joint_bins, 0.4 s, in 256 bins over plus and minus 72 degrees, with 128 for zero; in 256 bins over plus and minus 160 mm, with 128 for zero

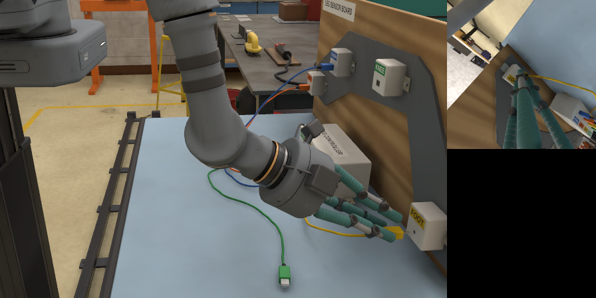R joints 86 -59 77 89 -24 -55 115, 662 -305 81, 85 8 -52, -52 -4 -86, 20. Torso joints 862. Base. Camera 414 -881 460, 1 91 -40, 100 -1 0

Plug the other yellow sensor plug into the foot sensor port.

125 130 129 125 126 130 129 0 128 128 128 128
